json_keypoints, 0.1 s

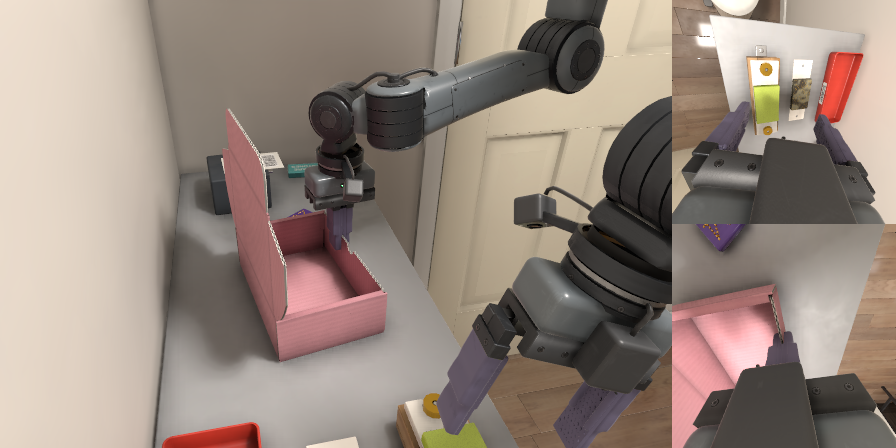R 432 -186 56, 0 0 -100, -99 -16 0, 2. L 398 258 176, 34 1 -94, 93 -13 34, 94. Camera 581 469 497, -18 -83 -52, -98 21 0
{"right": {"points": [431.8, -186.0, 176.3, 443.3, -184.2, 56.4, 421.2, -187.9, 56.3]}, "left": {"points": [356.7, 256.4, 288.4, 450.7, 250.4, 194.6, 344.4, 265.7, 156.4]}}

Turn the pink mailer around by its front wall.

{"right": {"points": [421.2, -172.2, 174.3, 448.4, -172.6, 54.3, 394.0, -171.7, 54.3]}, "left": {"points": [356.7, 256.6, 288.4, 450.7, 250.6, 194.7, 344.4, 265.9, 156.5]}}
